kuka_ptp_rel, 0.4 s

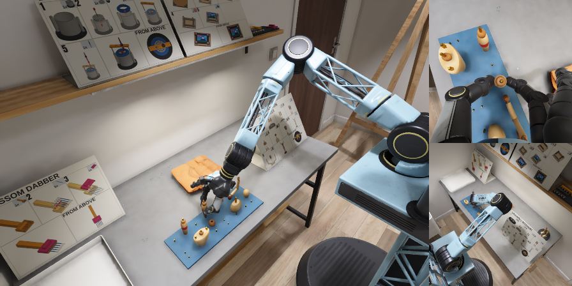R joints -1 64 57 115 63 -32 -25, 534 547 79, 23 48 -85, 93 -36 5, 19, tips 0 -23 175, 30 114 166, 0 19 177, -30 114 166. Torso joints 519. Base. Camera -63 919 880, 66 -49 -57, -63 -78 -6

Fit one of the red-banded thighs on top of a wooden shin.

PTP_REL {A1 5.53, A2 -8.06, A3 -0.62, A4 1.03, A5 12.33, A6 7.09, A7 -11.35}
GRIP(4.4)
SET_index({index_x 0.0, index_y -9.8, index_z 5.9})
SET_ring({ring_x 0.0, ring_y -9.7, ring_z 5.9})
SET_torso({t1 -0.9})
